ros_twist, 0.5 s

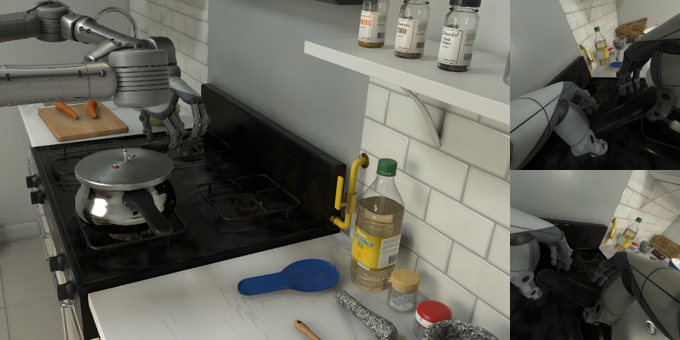R 613 -39 1101, 18 16 -97, 64 -77 0, 54, tips 13 16 134, 25 85 135, 6 86 136, -11 86 131. L 684 21 1088, -21 -18 -96, -64 77 -1, 62, tips 12 -12 134, 25 -90 135, 7 -90 135, -11 -90 132. Base. Camera 189 -1245 1561, 46 80 -39, 87 -48 4

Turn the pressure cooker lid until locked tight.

right_twist: {linear: {x: 0.028, y: -0.037, z: 0.053}, angular: {x: -0.11, y: 0.01, z: 0.59}}
right_gripper: {position: 0.064}
right_thumb: {thumb_x: -0.001, thumb_y: -0.011, thumb_z: 0.000}
right_index: {index_x: 0.000, index_y: 0.012, index_z: 0.000}
right_middle: {middle_x: 0.000, middle_y: 0.009, middle_z: -0.002}
right_ring: {ring_x: 0.000, ring_y: 0.012, ring_z: 0.000}
left_twist: {linear: {x: -0.001, y: 0.000, z: 0.000}, angular: {x: 0.00, y: 0.00, z: 0.00}}
left_gripper: {position: 0.062}
left_thumb: {thumb_x: 0.000, thumb_y: 0.000, thumb_z: 0.000}
left_index: {index_x: 0.000, index_y: 0.000, index_z: 0.000}
left_middle: {middle_x: 0.000, middle_y: 0.000, middle_z: 0.000}
left_ring: {ring_x: 0.000, ring_y: 0.000, ring_z: 0.000}
cmd_vel: {linear: {x: 0.000, y: 0.000}, angular: {z: 0.000}}
